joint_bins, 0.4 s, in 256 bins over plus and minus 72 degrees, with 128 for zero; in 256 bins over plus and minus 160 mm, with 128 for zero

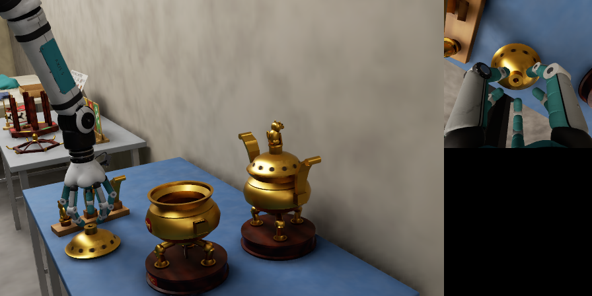R joints -56 41 117 0 22 136, 312 373 93, 0 0 -100, 17 -99 0, 58, tips 0 -37 147, 35 -12 146, 22 30 146, -22 30 146, -36 -11 146. Torso joints 777. Base. Camera 590 -801 587, 6 96 -28, 100 -8 -6

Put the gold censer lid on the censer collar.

127 134 126 128 124 129 74 128 132 127 124 129 127 125 124 127 130 124 127 133 129 127 128 128 128 128
